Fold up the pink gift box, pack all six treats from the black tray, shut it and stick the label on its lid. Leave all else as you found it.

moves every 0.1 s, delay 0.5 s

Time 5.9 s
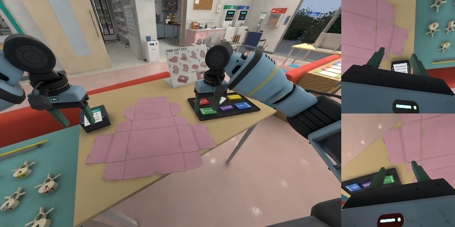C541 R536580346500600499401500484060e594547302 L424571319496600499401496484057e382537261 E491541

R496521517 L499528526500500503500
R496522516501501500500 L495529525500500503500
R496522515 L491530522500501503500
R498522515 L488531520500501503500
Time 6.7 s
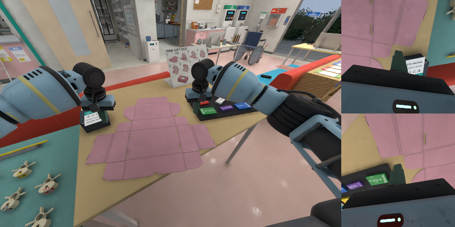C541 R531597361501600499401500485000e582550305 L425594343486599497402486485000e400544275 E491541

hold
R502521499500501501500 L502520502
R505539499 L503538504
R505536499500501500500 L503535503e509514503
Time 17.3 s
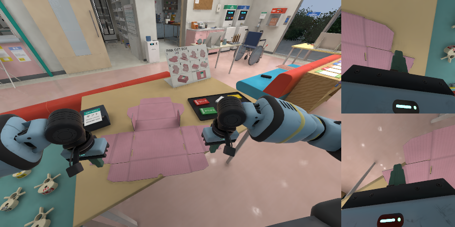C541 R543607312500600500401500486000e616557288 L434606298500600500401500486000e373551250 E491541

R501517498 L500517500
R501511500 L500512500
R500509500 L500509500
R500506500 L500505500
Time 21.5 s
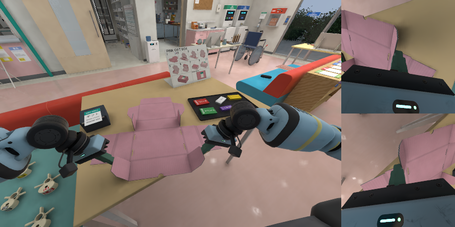C541 R529605309454588494412453489000e624561279 L448603300546589506412546488000e369558241 E491541

R477504498501500495500 L523504503500500504500
R478508497501500495500 L522508503499500504500
R480511497501500495500 L519512502499500505500
R483513498501500494500 L516514502499500506500
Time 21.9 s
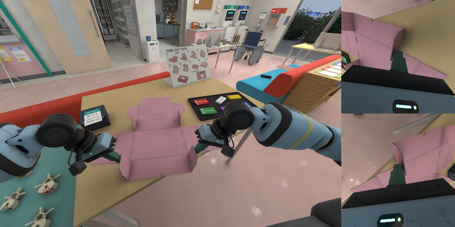C541 R520603308455589494412455489000e619562285 L457602301544589506411545488000e372557248 E491541

R488514499500501494500 L512515502499500507500
R492514499500501494500 L509514501499500507500
R494513499501500496500 L506512501
R495511499e494501502 L505510500
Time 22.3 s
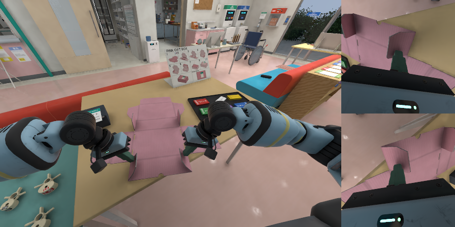C541 R512606307461592495409461488000e608564292 L466605302539592505409539488000e379559257 E491541

R497507499 L503507500
R499502500 L501503500
hold
hold
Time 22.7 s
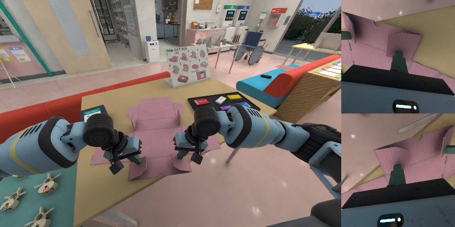C541 R508612306469595496406469488000e601566295 L470611303531595504406531487000e385560262 E491541

hold
hold
hold
hold
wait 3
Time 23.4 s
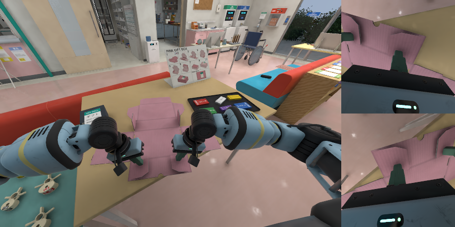C541 R507614307469595496406469488000e600567295 L470613303531595504406531487000e386561262 E491541

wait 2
R501499500500500499500 L499498500500500501500
R506488501500500496500 L493488499500500504500
R514477502500500493500 L486477498499500507500
R523474503501500492500 L477474498499500509500
R530479503501500491500 L470478496499500510500e490478496
R535489504501500490500 L466488495498500509500e487483491
R538497505501500491500 L463498495498500509500e485490487
R541501507501500493500 L459502497499500507500e483495482
R543503509500500495500 L456502499500500504500e480496477
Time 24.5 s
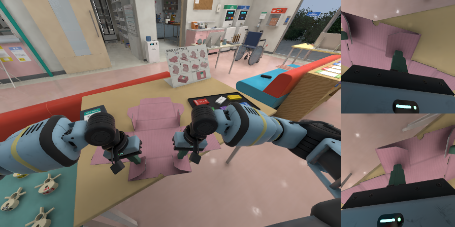C541 R512608307476597496404476488000e601561296 L466606302524597503404524487000e385556263 E491541

R542503514500500497500 L456503504499500503500
R539504520500500497500 L457504509499500503500
R536504527501500497500 L459504517500500503500
R532505531501500497500e509494493 L461505522500500503500
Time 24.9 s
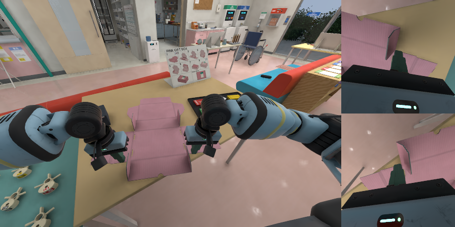C541 R527603309489599498401489487000e610556293 L451602300511599502401511487000e378550257 E491541

R529505534500500497500 L464505526500500503500
R527504536500500497500 L465505528500500503500
R526505536501500497500 L466505529500500503500
R523504534501500497500 L468504527500500503500
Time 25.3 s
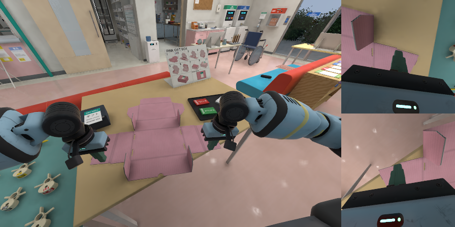C541 R545605316494600498401494487000e619555286 L432603303506600501401506487000e372549249 E491541

R514503521 L480503517
R505501507
L500499500500500501500
L500499499
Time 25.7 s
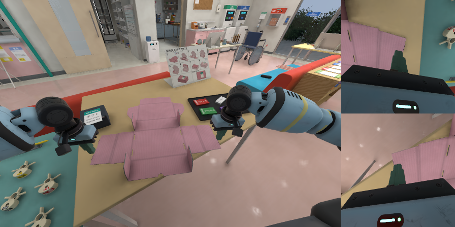C541 R557607331498600499401497487000e620554286 L416605314503600500401503487000e372550250 E491541

L500500500
R500502501 L500503500
R500511502 L500512500e500501500
R499520503 L500521500
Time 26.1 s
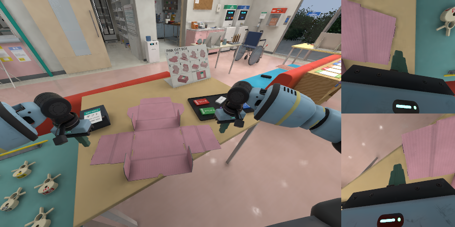C541 R562608339500600499401500487000e619554286 L409606320501600500401501487000e373550251 E491541

R499520502 L500520500
R499514501 L500515500
R500510499501499499500 L500510500501500500500
R500508499 L500507500
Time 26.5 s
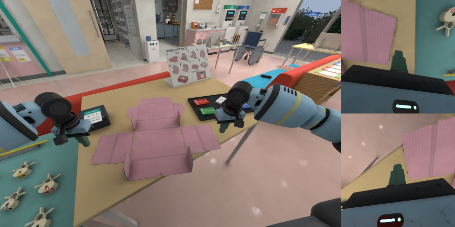C541 R562609339500600500401500487000e619554287 L409607320500600500401500487000e374550251 E491541

R500504500500500500500 L500505500
hold
hold
R495502500 L505502501
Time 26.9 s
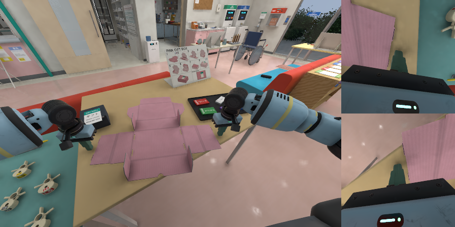C541 R562616340500600500401500487000e618557287 L409615320500600500401500487000e374553251 E491541

R490500500e496496504 L510501502
R488500500e494498505 L512501502
R490499500e496500503 L509499501
R494492499 L506492501
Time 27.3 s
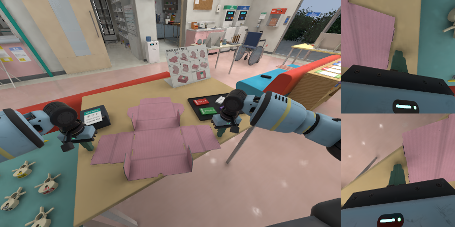C541 R562617340500600500401500487000e618557287 L409615320500600501401500487000e374553251 E491541

R495483499 L506482501
R488472498 L512472502
R481467497 L519468503500500499500
R473470496 L527470504
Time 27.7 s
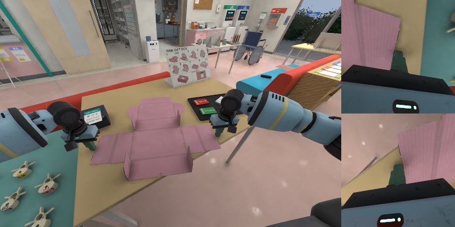C541 R559617340501600500401500487000e616557288 L412615321500600500401500487000e375553253 E491541

R472479496 L528478504e510488513
R490497499 L510496501
R513514502500499502500 L487514498
R523526504500500504500 L477526497500500496500
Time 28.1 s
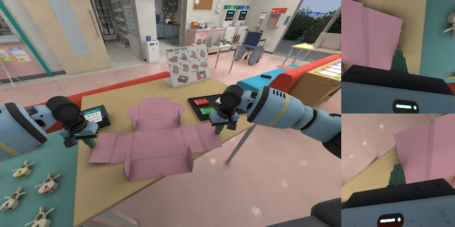C541 R556608339502600500401502487000e614553290 L415607321498600500401499486000e376549255 E491541

R522530503499500507500 L478530497501500493500
R518526503499500508500e516506486 L482526498501500492500
R515518502499500506500 L485517498501500494500
R509508501500500504500 L491509499501500496500
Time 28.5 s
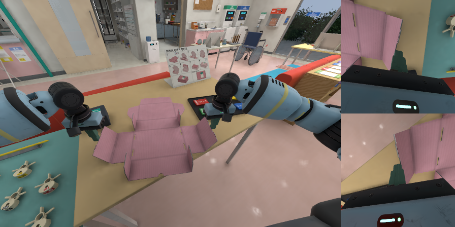C541 R551601339501600500401501487000e613553292 L420600322499600500401499486000e377547256 E491541

hold
R500501500
hold
hold
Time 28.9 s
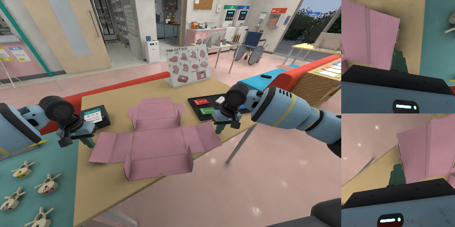C541 R560612340492600499401492487000e619556286 L411611321508600501401508487000e373552250 E491541

hold
R492494499 L508495501
R485490498 L515492501
R487492498499499501500 L514493501500500499500
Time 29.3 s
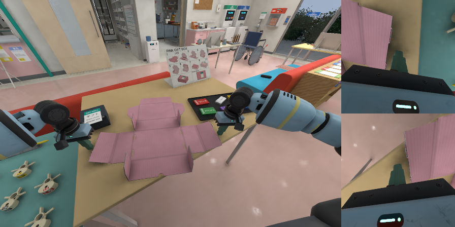C541 R561614340490599499401490487000e620556285 L410612320510599502401511487000e372553249 E491541

R492496499499500502500 L508496501500500498500
R493495499499500505500 L507494501500500495500
R492493499499500508500 L509492501501500492500
R489491499499500509500 L512489502501500491500
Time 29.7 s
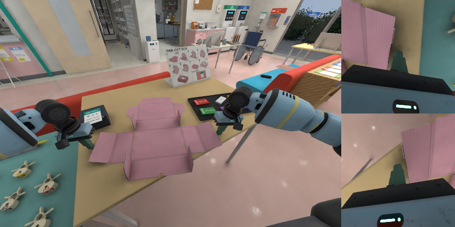C541 R558612339490599499401490487000e619556286 L413610321510599502401511487000e373552250 E491541

R485488498499499508500 L515487502501500492500
R482487498499499506500 L518488503501501494500
R480490497499500504500 L519490503500501496500e504495506
R480491497 L520490503500500498500
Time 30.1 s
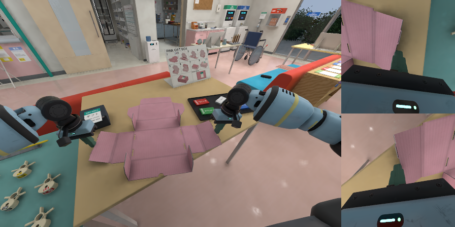C541 R555609339484599498402483487000e619555286 L416607321516599503402517486000e373552250 E491541

R478492497 L522492503
R476497497 L524498503
R474503497 L526503503
R475509497 L525508504
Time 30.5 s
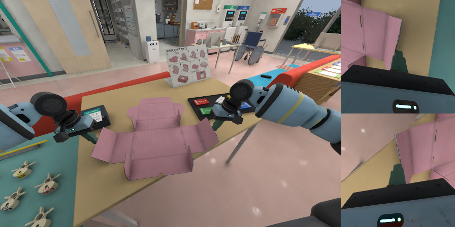C541 R549603338475597496404475487000e618555287 L422602322525597503404525487000e373551251 E491541

R478513497 L523512503
R482515497 L518516503
R485516498 L515517502
R489517499e494505503 L510516501
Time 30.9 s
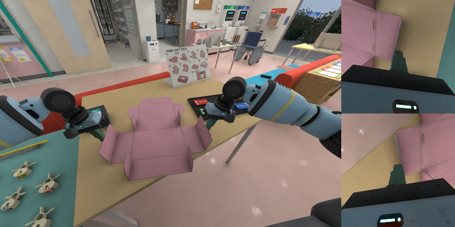C541 R538602337475597496404475487000e613556291 L433600323525597504404525487000e377551256 E491541

R493515499 L507515500e504503504
R497509500501500498500 L503510500499500502500
R502502500501500496500 L498502500499500504500
R513491502501500494500 L487491499499500507500
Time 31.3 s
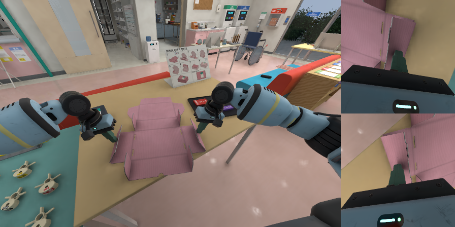C541 R531607336475597496404474487000e608559293 L440605325525597504404526487000e381554259 E491541

R524484503501500492500 L476484497499500508500
R533491504501500490500 L467491496499500510500
R535503504501500489500 L465503495499500510500
R523506504 L477506497499500507500
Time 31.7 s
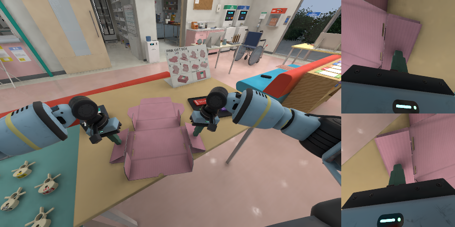C541 R530610336477597497404477487000e606559294 L441609325523597503404523487000e382554261 E491541

R508502502500500497500
R501500500500500499500
R500500500
L500500500
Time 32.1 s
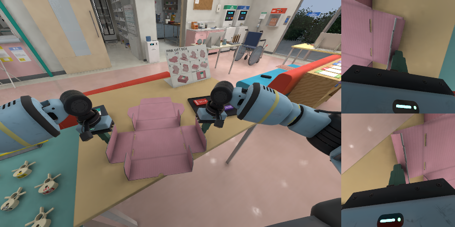C541 R542607337491600498401491486000e610555293 L429606323509600501401509487000e379551258 E491541

hold
R498506500500500498500 L501506501500500502500
R496517500501500495500 L504517502499500505500
R496522500501500494500 L505522501499500506500
R498518500 L503517501
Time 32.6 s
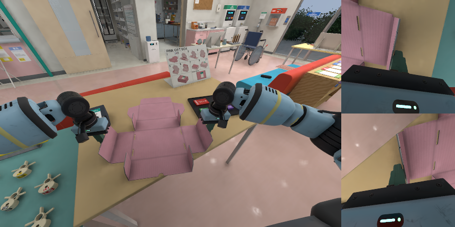C541 R545608338493600499401493486000e610555292 L427606322507600501401507487000e379551258 E491541

R500511500e498501501 L500512500
R500508500 L499508500
R500505500 L500506500
L500504500
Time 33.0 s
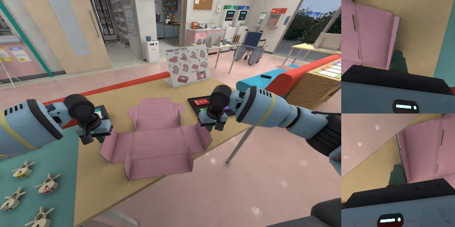C541 R543614338499600500401499486000e608557294 L428612323501600500401501487000e382553260 E491541

hold
hold
R492502499 L507502501e503497504
R486501498 L514501502
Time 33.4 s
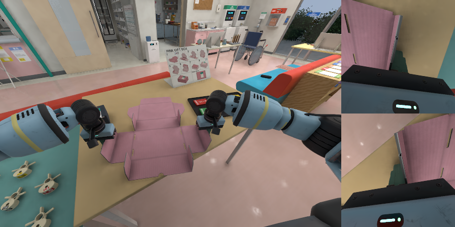C541 R543617338499600500401499486000e607558294 L428615323500600500401500487000e382554261 E491541

R485501497 L516501502
R490500499 L511500501
R491493498 L509493501
R491484498 L509484501
R488477498 L512477501
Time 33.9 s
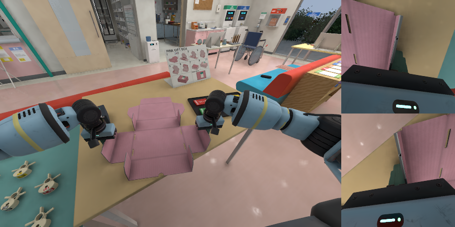C541 R541616337500600500401500486000e605558295 L431615323500600500401500487000e384553262 E491541

R485475498 L516475501
R481476497 L520476502
R481483497500499503500 L519483502500500497500
R497505499499500509500e510502494 L504505500501500491500
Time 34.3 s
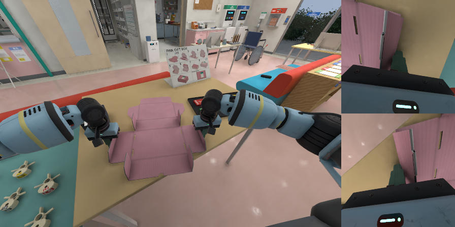C541 R539613337502600500401501487000e604557296 L432612323498600500401498486000e385552263 E491541

R513526502498500515500 L487526498502500485500
R517532502498499517500 L483532498502500482500
R513523502498499516500 L488523498502500484500
R509511501499500510500 L492510499502500490500
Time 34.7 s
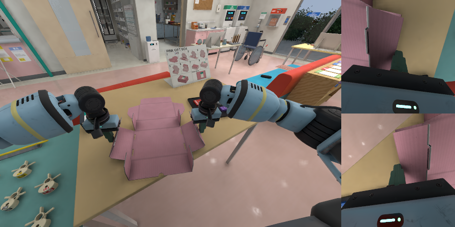C541 R535603337501600500401501486000e601553298 L437602324499600500401499486000e386548266 E491541

L496503499
hold
hold
R495501500 L506504501
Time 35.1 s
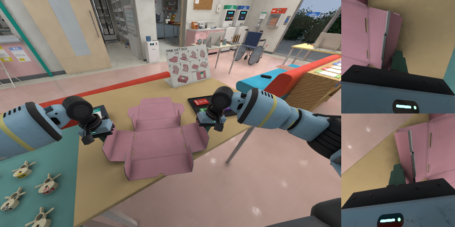C541 R540614337479598497403479486000e612559290 L431612323521598502403521487000e379556256 E491541

R489501499500501500500 L511506501
R489500498499501501500 L511504501
R492497499 L508497501501500499500
R490488498 L511485501501500499500e502491505
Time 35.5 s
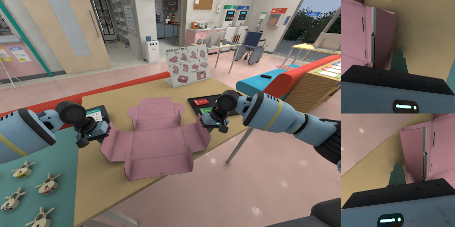C541 R541615337476597497404476487000e614560289 L430613323524597503404525487000e377557255 E491541

R486480498500499500500 L515477502500500500500
R482479497 L519477502
R481482497 L520481502
R480485497500500502500 L520485503
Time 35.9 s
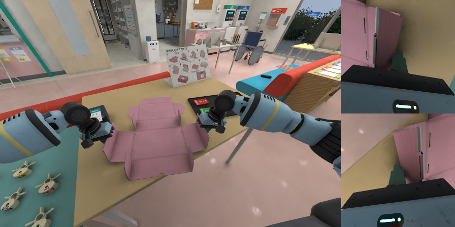C541 R538614337476597496404476488000e612560290 L433614324524597503404524487000e379557256 E491541

R479488497 L521488503500500498500
R478489497500500502500 L522489503
R477491497e486495509 L523491503
R477496497 L523495503
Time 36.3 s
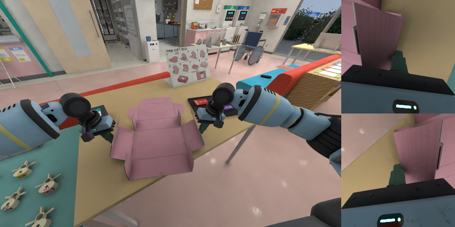C541 R533605336477597496404476487000e609557293 L438604324523597503404524486000e380552259 E491541

R479500498 L522500503
R480505498 L521505503
R482507498 L518507503e510501508
R489506498 L511505502e505498504
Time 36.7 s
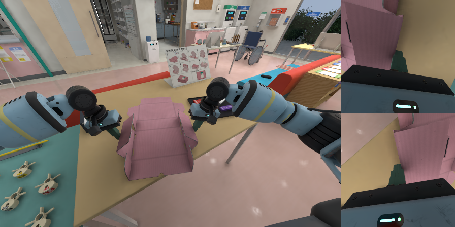C541 R524600335474597496404474487000e604556297 L447599325525597503404525486000e385551264 E491541

R499503500 L500503500e500499500
R518502503501500498500 L483502498500500501500
R534504505501500496500 L466505495500501504500
R538512505500500495500 L461512495500500506500
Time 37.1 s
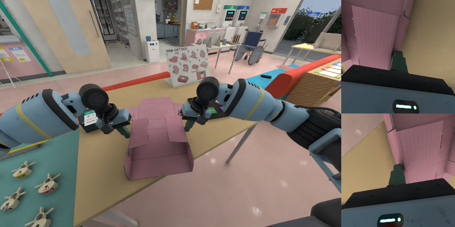C541 R516601334474597496404474487000e597556299 L456600327525597503404525486000e390551268 E491541

R534518502501499494500 L466516495499501506500
R524508492503494494500 L476498496499508505500
R513493480504489495500e513491494 L486474498501515503500
R509482475505486495500e514486494 L491457498502518502500
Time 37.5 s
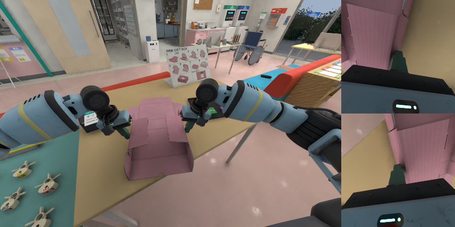C541 R522602335477597497404477487000e601556297 L450601326523597503404523487000e386551265 E491541

R509480474505485495500 L492455497501519502500
R509480475505485496500 L494458499501519502500e502477503
R509480476505486496500 L499463501501519502500
R508481476504486496500 L509471502501519502500
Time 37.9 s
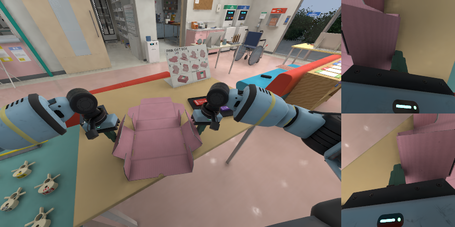C541 R533605331485599499404485478000e608555293 L439599324516599502401516498000e382549261 E491541

R506482476504486496500 L519481504501519502500
R502485478505486496500 L530491507501519502500
R498487480505486496500 L538498509502518502540
R492489482505486495500 L542501509502518502540
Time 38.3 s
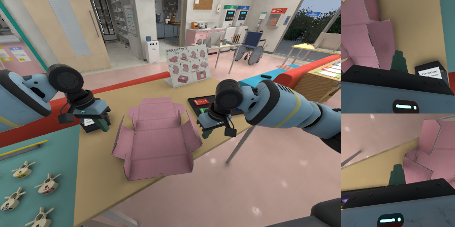C541 R537596321490599505410494457000e614551291 L436581324514599500404513526000e383540263 E491541

R486492483505485496500 L543501509502519502540e534495521
R480495485504486496500 L542503510501519502540e537494520
R476498486504486496540 L540505509501519502540
R472500488505486496540 L533513507502519502528
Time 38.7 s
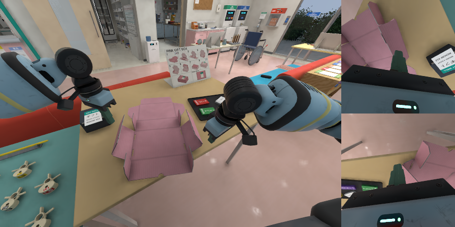C541 R538589311495599511421502439000e616547290 L448576326510599498415510552000e392538270 E491541

R470501489505486496540 L524521505502518502500
R469500489505486496527e465494517 L513530504502518501500
R469501489505485496500e466487515 L506538502502519501500
R470503489505485496500e467483512 L501543500502519502500e500519500
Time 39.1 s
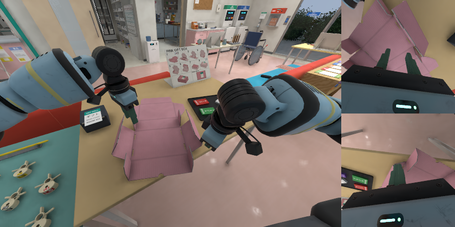C541 R530587304498598517437512424005e608546295 L467577330506600497434507574057e408536279 E491541

R473505490505486496500e468488509 L500544500502519502500e501518500
R477510490505486496500 L499545500502518502500e501519499
R480515491505486497500 L499544500501517502500
R484519492505486497500 L499533500501511501500
